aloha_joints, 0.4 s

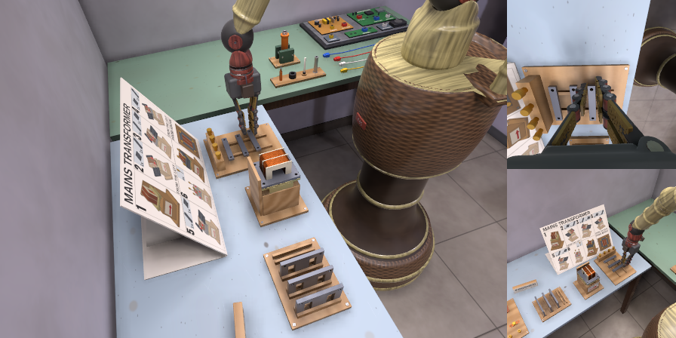R joints 8 18 50 84 10 31 -114, 553 -51 44, -1 9 -100, -99 -13 0, 15. Torso joints 251. Base. Camera 669 705 680, -11 -67 -73, -97 22 -6
[0.146, 0.306, 0.865, 1.464, 0.177, 0.534, -1.997, 0.12, 0.251, 0.000, 0.000, 0.000]

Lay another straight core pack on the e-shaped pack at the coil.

[0.056, 0.173, 0.831, 1.579, 0.137, 0.547, -1.578, 0.00, 0.252, 0.000, 0.000, 0.000]
